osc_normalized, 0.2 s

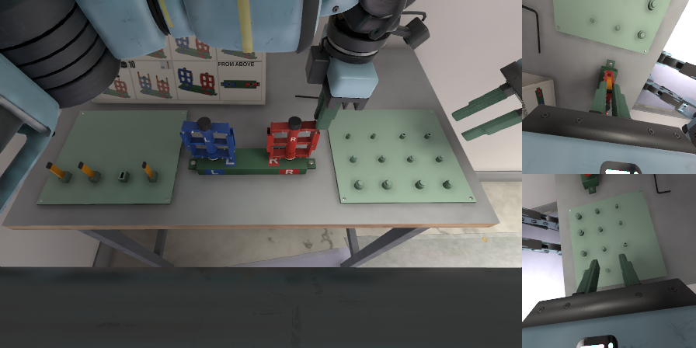R 493 -369 95, 0 62 -79, 100 1 0, 36. L 473 -100 133, 0 6 -100, -100 -1 0, 11. Base. Head 0 60. Camera 190 0 440, 50 0 -87, 0 -100 0

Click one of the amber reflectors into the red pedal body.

[0.000, 0.000, 0.000, 0.000, 0.000, 0.000, 0.35, 0.000, 0.005, -0.001, -0.004, -0.010, -0.001, 0.62, 0.000, 0.000, 0.000, 0.000, 0.000]
